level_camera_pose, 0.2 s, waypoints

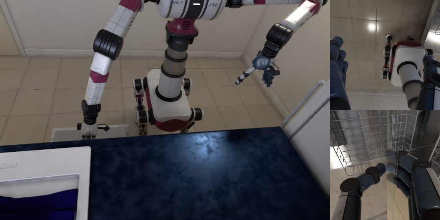R -268 1007 615, -9 93 -36, 22 -33 -92, 0, tips 0 -7 143, 23 8 146, 0 9 146, -23 9 147. L 493 593 767, 0 100 0, -98 0 -18, 126, tips 0 76 145, 23 -74 147, 0 -74 147, -23 -74 147. Camera 1625, 10 74 67, 99 -14 0
R433752404491593464522467408000t500500500i500500500m500500500r500500500 L623648442500600500402500482126t500500500i500500500m500500500r500500500

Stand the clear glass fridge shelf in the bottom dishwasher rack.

Rt500526483i500485492m500486493r500485492
